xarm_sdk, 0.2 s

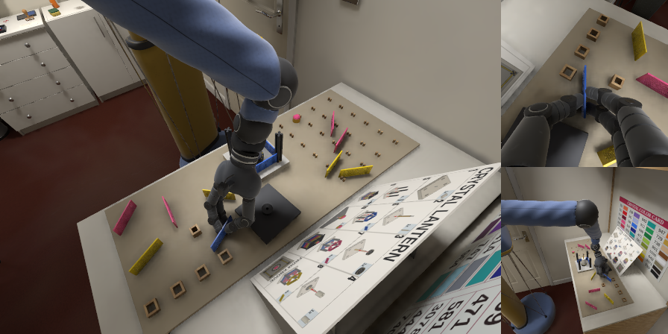R 722 -540 920, 1 -53 -85, -99 -11 6, 0, tips 0 -11 175, 15 9 177, -15 9 177. Base. Camera 952 -676 1472, -41 45 -79, 80 60 -7
arm.set_servo_cartesian([722.0, -540.3, 920.2, 175.8, -31.9, -81.6])
arm.set_gripper_position(0)
arm.move_thumb(0.0, -11.0, 175.4)
arm.move_index(15.2, 9.1, 177.3)
arm.move_middle(-15.2, 8.6, 177.2)
base.move(0.0, 0.0, 0.0)

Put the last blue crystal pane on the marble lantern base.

arm.set_servo_cartesian([721.9, -540.2, 920.5, 175.9, -31.9, -81.6])
arm.move_thumb(0.0, 9.4, 164.5)
arm.move_index(15.2, -6.8, 170.2)
arm.move_middle(-15.2, -8.2, 169.8)
